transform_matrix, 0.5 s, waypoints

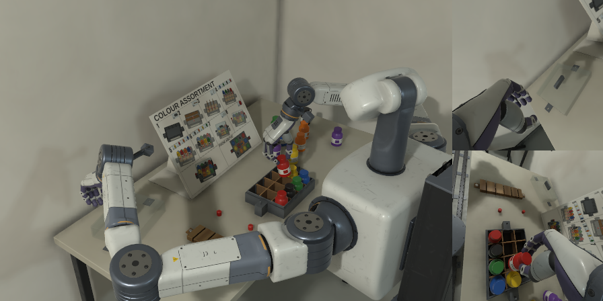R 492 -175 917, -13 -19 -97, 48 85 -23, 22, tips 15 28 124, 24 64 126, 6 65 125, -10 43 56, -22 42 51. L 615 370 971, 0 0 -100, -100 0 0, 30, tips 15 -24 124, 21 -69 126, 4 -69 125, -12 -70 122, -28 -72 109. Base. Camera -391 857 1833, 62 -56 -55, -68 -73 -2
right matrix: -0.867 0.481 -0.130 0.492 0.498 0.847 -0.186 -0.175 0.021 -0.226 -0.974 0.917; gripper: 0.022; thumb: 0.015 0.028 0.124; index: 0.024 0.064 0.126; middle: 0.006 0.065 0.125; ring: -0.010 0.043 0.056; little: -0.022 0.042 0.051
left matrix: 0.000 -1.000 -0.001 0.615 -1.000 0.000 -0.001 0.370 0.001 0.001 -1.000 0.971; gripper: 0.030; thumb: 0.015 -0.024 0.124; index: 0.021 -0.069 0.126; middle: 0.004 -0.069 0.125; ring: -0.012 -0.070 0.122; little: -0.028 -0.072 0.109
base: 0.000 0.000 0.000

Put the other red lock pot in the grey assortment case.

right matrix: -0.867 0.481 -0.133 0.492 0.498 0.848 -0.179 -0.174 0.027 -0.221 -0.975 0.888; gripper: 0.007; thumb: 0.016 0.042 0.120; index: 0.023 0.056 0.123; middle: 0.006 0.059 0.123; ring: -0.010 0.044 0.055; little: -0.021 0.041 0.052
left matrix: 0.000 -1.000 -0.001 0.616 -1.000 0.000 -0.001 0.370 0.001 0.001 -1.000 0.971; little: -0.027 -0.072 0.109
